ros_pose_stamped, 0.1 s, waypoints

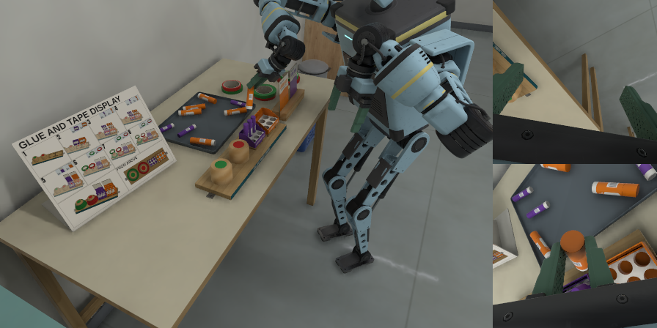R 492 -122 194, 56 -37 -74, -82 -40 -41, 23. L 394 341 307, 20 1 -98, 0 100 1, 110. Base. Camera 893 1046 833, -23 -74 -64, -95 32 -3
right_pose: {position: {x: 0.4918, y: -0.1223, z: 0.1945}, orientation: {x: -0.756, y: 0.548, z: -0.358, w: 0.014}}
right_gripper: {position: 0.0234}
left_pose: {position: {x: 0.3944, y: 0.3407, z: 0.3066}, orientation: {x: 0.001, y: 0.995, z: 0.005, w: 0.100}}
left_gripper: {position: 0.1100}
base: {forward: 0.0000, left: 0.0000, turn_left: 0.000}

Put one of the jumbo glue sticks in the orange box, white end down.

right_pose: {position: {x: 0.4819, y: -0.0952, z: 0.2123}, orientation: {x: -0.794, y: 0.470, z: -0.381, w: -0.062}}
right_gripper: {position: 0.0200}
left_pose: {position: {x: 0.3941, y: 0.3407, z: 0.3068}, orientation: {x: 0.001, y: 0.994, z: 0.003, w: 0.105}}
base: {forward: 0.0003, left: 0.0006, turn_left: -0.001}
